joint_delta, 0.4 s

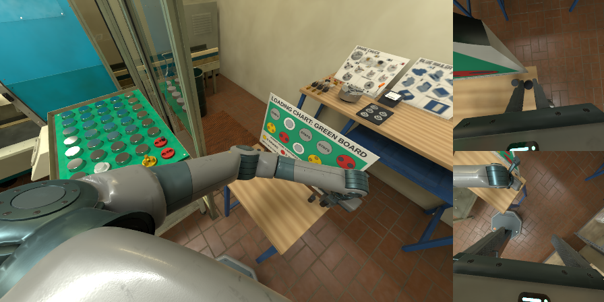R joints 131 75 -95 139 -57 104 -112, 333 -361 484, 0 0 -100, 0 -100 0, 128. L joints 58 -13 -84 72 43 -83 55, 557 -250 83, 23 -12 -96, -47 -88 0, 23. Torso joints 941. Base. Head 25 50. Camera 125 28 762, 58 27 -77, 42 -91 0

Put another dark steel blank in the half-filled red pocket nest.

L508501507513506485503477 B500500500
